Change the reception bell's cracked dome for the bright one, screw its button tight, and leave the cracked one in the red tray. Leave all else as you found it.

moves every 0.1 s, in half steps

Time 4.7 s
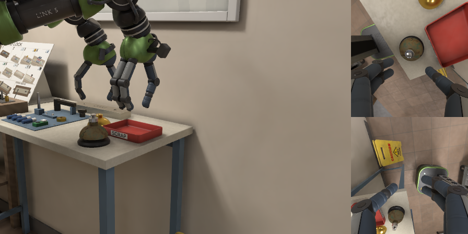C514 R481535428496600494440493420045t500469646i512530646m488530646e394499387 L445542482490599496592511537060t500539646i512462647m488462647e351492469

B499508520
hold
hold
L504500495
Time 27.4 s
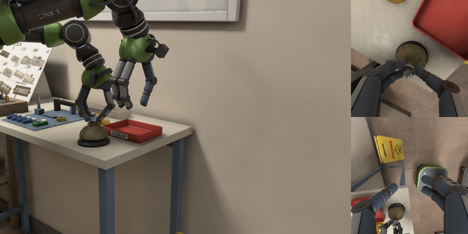C514 R481536430496600494442493419045t500469646i512530646m488530646e394499390 L445559481489599502598511484015t500517644i512485646m488484646e349491472

L496500498501508502500t500495499i500504499m500505499
L498500497500530500500t500501500i500499500m500499500
L497500495500558500500t500502500i500498500m500498500
L495500496500594500500t500503500i500497500m500497500
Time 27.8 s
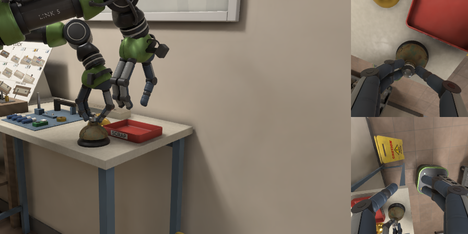C514 R481536430496600494442493419045t500469646i512530646m488530646e394499390 L445559481489599505592512463021t500520644i512482646m488481647e349490472

L495498496499622498500t500503500i500497500m500496500
L496496498499638498500m500497500
L495494496496642498500
L496494498497642499500i500497500m500498500
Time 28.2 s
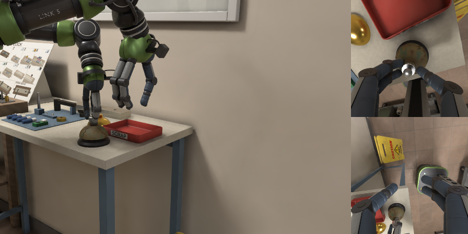C514 R481536430496600494442493419045t500469646i512530646m488530646e394499390 L444559480495599511543512411026t500522644i512480646m488478647e355487475

L495494499497642499500t500502500i500497500m500498500
L494496501498644501500t500502501i500497500
L494496501498644501500t500502501
L494496501498642501500
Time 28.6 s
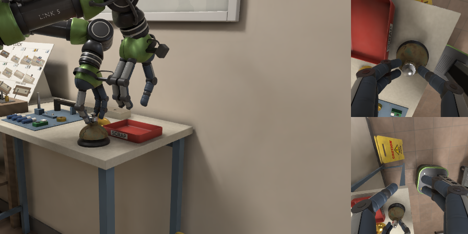C514 R481536430496600494442493419045t500469646i512530646m488530646e393499390 L444559481506599510448512415031t500524645i512477646m488477647e365481476

L494496501498642501500
L494498501498642501500t500501500
L494498501501642502500
L497498502501642502500
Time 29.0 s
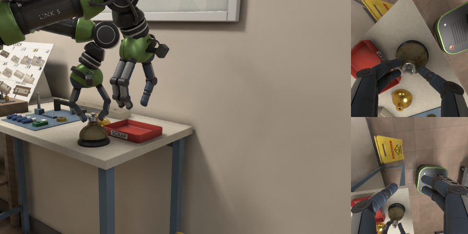C514 R481536430496600494442493419045t500469646i512530646m488530646e393499390 L444559481511599501402511487032t500525645i512476646m488477647e372476474

L497498502501644502500
L498498504500644500500
L498498504500644500500
L498498504502642499500
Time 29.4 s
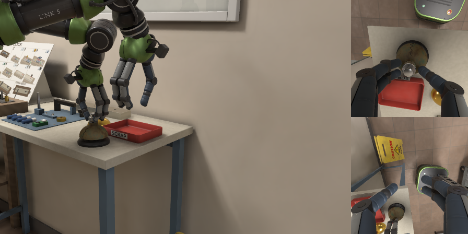C514 R481536430496600494442493419045t500469646i512530646m488530646e393499390 L444559482508599491428512568032t500525645i512476646m488476647e369478470

L498498501503642501500
L498498501503642501500
L500498500502644499500
L500498500500644500500
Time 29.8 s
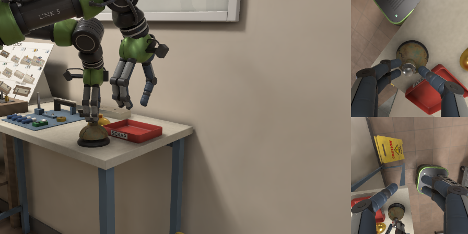C514 R481536430496600494442493419045t500469646i512530646m488530646e393499390 L444559482499599488508512599032t500525645i512476646m488476647e360485468

L500498500502642499500
L500498500501636497500
L500498500501628497500
L500498500501604497500
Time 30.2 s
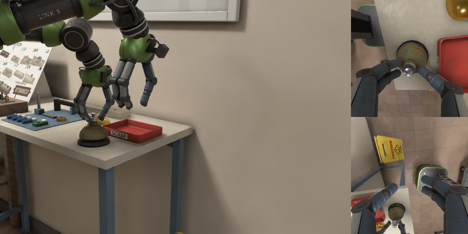C514 R481536430496600494442493419045t500469646i512530646m488530646e394499390 L445558481491599493579512561032t500525645i512476646m488476647e351490469

L500498500501576497500
L500498500499544498500
L497500499
hold
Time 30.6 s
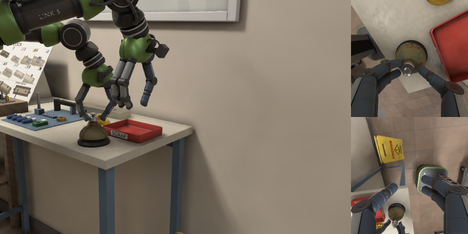C514 R481536430496600494442493419045t500469646i512530646m488530646e394499390 L445558481490599496592511538032t500525645i512476646m488476647e349491470

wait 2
Lt500496500i500503500m500504500
L496498500502498499500t500495500i500504500m500505500
L496498500502496499500i500504500m500505500
L496498500502492499500t500495500i500504500m500505500
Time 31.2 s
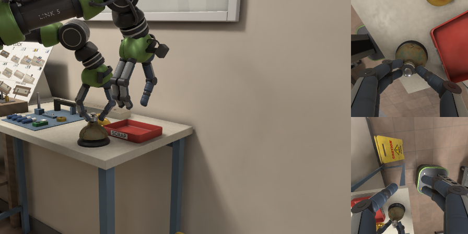C514 R481536430496600494442493419045t500469646i512530646m488530646e394499390 L445559481490599496591510539024t500521645i512480646m488481647e348491470

L497498499500488500500t500495500i500504500m500505500
L497498499500470500500t500495500i500504500m500501500
L497500502500448500500t500501500i500501500
L495502503500422500500t500491496i500506498m500509497
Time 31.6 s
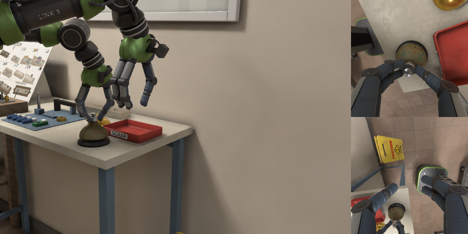C514 R481536430496600494442493419045t500469646i512530646m488530646e394499390 L445558482491599494583511554020t500519646i512482647m488481647e349491469

L494504501500400500500t500482492i500513495m500516494
L494504501500388500500t500481492m500516494
L494504501500384500500m500516494
L494504501500384500500t500480491i500514495m500518493
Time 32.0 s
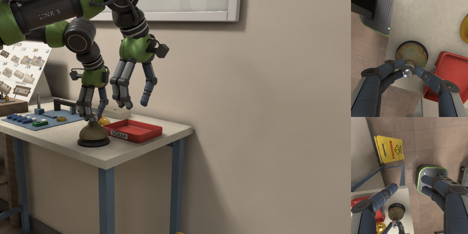C514 R481536430496600494442493419045t500469646i512530646m488530646e394499390 L444559482496599490534511594016t500517645i512484646m488483646e355488468

L493504500501384502500t500478490i500516494m500520492
L493504500501384502500t500476488i500518493m500521491
L495502499501384502500
L495502499501384502500
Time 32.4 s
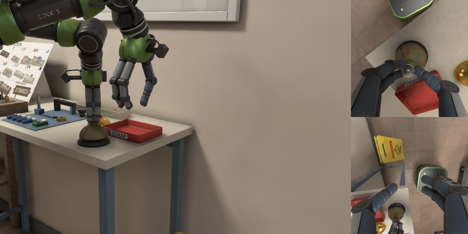C514 R481536430496600494442493419045t500469646i512530646m488530646e394499390 L444559482504599490463511592016t500516644i512484646m488483646e364483468

L494502497498384501500t500477489
L494502497498384501500
L495502496498384501500
L495502496498384501500
